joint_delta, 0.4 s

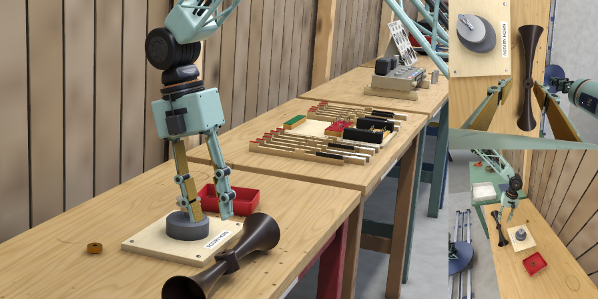R joints 19 43 94 -4 61 -99, 714 -255 1000, -30 3 -95, -94 12 30, 62. Torso joints 156. Camera 145 1085 1514, 36 -90 -26, -92 -39 5

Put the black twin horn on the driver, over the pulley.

R480523528475493476500
